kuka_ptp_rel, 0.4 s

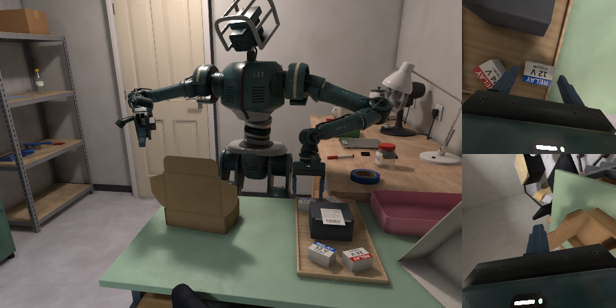R joints 67 63 -69 110 60 -33 -67, 579 -200 1122, 75 48 -46, -39 -25 -89, 0. L joints 24 74 -53 129 46 -72 66, 353 312 903, 27 5 -96, 18 -98 0, 80. Torso joints 483. Base. Camera 1376 444 1393, -88 -36 -31, -37 93 -3

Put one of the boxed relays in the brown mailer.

L: PTP_REL {A1 -1.89, A2 -2.29, A3 -1.57, A4 -3.51, A5 -3.29, A6 2.70, A7 -0.83}
L: GRIP(77.9)
